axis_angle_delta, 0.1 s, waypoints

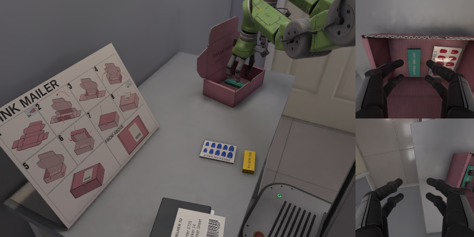R 411 -299 120, 0 0 -100, 0 100 0, 50, tips 19 -33 147, 18 33 147, -18 33 147, -18 -34 147. L 416 -89 55, 11 -2 -99, 11 99 0, 47, tips 19 31 146, 18 -31 147, -18 -31 147, -18 31 146. Base. Camera 33 893 612, 45 -66 -60, -83 -56 0

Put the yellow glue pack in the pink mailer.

right position: 0.0 0.0 0.0; gripper: 5.1; thumb: 0.0 -0.1 0.0; index: 0.0 0.0 0.0; middle: 0.0 0.0 0.0; ring: 0.0 0.0 0.0
left position: -0.9 0.1 4.1; rotation: 0.29 0.26 0.92 0.9; thumb: 0.0 0.0 0.0; index: 0.0 0.0 0.0; middle: 0.0 -0.1 0.0; ring: 0.0 0.1 0.0
base: 0.0 0.0 0.0
